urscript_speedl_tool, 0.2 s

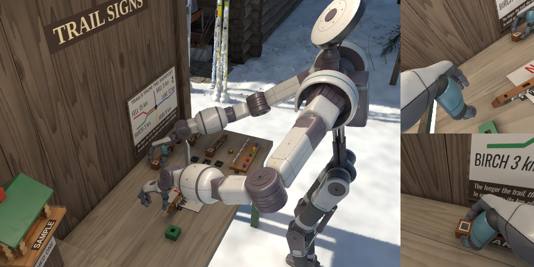R -290 1314 1680, -21 88 -42, -90 0 44, 38, tips 21 28 153, 30 86 155, 5 87 154. L -234 1193 1218, -1 100 0, 90 1 -43, 62, tips 22 -16 153, 29 -98 154, 6 -99 155. Base. Camera 1347, -2 56 83, 100 3 0

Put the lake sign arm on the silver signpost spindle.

speedl(in_tool([0.018, 0.000, -0.031, 0.00, 0.00, 0.00]), a=5) # right
rq_move(205) # right
set_thumb([0.000, 0.000, 0.000]) # right
set_index([0.001, -0.010, 0.000]) # right
set_middle([0.004, -0.011, -0.005]) # right
speedl(in_tool([0.000, 0.000, 0.000, 0.00, 0.00, 0.00]), a=5) # left
rq_move(121) # left
set_thumb([0.000, 0.000, 0.000]) # left
set_index([0.000, 0.000, 0.000]) # left
set_middle([0.000, 0.000, 0.000]) # left
set_base([0.000, 0.000, 0.00])
